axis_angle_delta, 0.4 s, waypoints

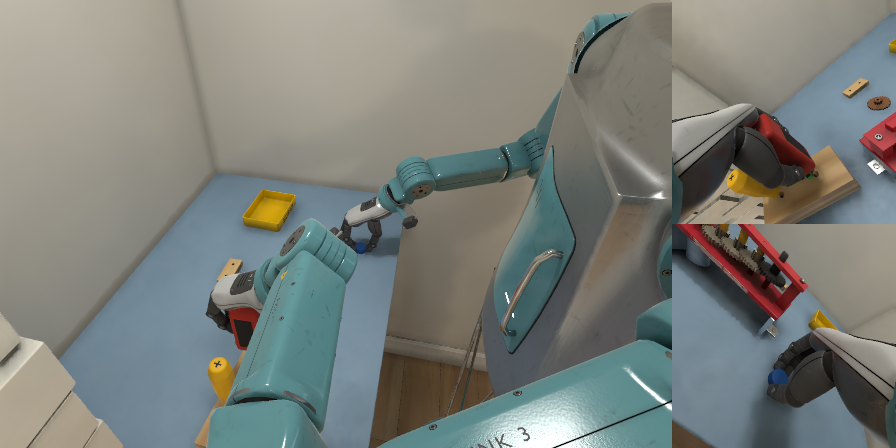R 400 -267 15, 0 0 -100, 100 8 0, 21, tips 15 28 124, 24 63 125, 6 64 125. L 482 111 168, 7 -6 -100, -99 -8 -6, 36, tips 16 -17 124, 24 -68 125, 7 -68 125. Base. Camera 254 418 657, 22 -74 -63, -96 -29 0

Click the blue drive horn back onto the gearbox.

right position: 0.0 0.0 4.5; gripper: 0.6; thumb: 0.1 0.9 -0.3; index: -0.1 -0.5 -0.1; middle: 0.0 -0.4 -0.1
left position: -0.1 0.0 -1.1; rotation: -1.00 0.00 -0.08 0.2; gripper: 2.1; thumb: 0.4 -3.3 -0.9; index: -0.3 2.0 -0.6; middle: -0.2 1.9 -0.9
base: 0.0 0.0 0.0
